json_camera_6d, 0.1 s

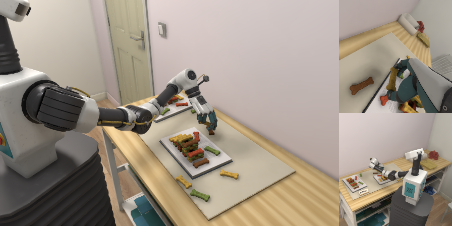R 160 50 1163, 5 86 50, 61 37 -69, 55, tips 15 15 124, 24 91 125, 6 78 124, -10 43 56, -22 42 51. Base. Camera 734, -5 -86 -51
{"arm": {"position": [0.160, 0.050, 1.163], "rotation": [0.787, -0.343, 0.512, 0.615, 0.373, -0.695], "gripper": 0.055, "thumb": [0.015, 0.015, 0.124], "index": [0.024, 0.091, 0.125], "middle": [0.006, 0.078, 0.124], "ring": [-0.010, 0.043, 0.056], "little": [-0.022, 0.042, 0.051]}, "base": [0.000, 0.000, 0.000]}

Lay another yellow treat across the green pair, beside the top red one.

{"arm": {"position": [0.161, 0.050, 1.163], "rotation": [0.787, -0.343, 0.513, 0.615, 0.374, -0.694], "gripper": 0.040, "thumb": [0.018, 0.025, 0.123], "index": [0.022, 0.081, 0.125], "middle": [0.006, 0.078, 0.124], "ring": [-0.010, 0.043, 0.056], "little": [-0.021, 0.041, 0.051]}, "base": [0.022, 0.058, -0.028]}
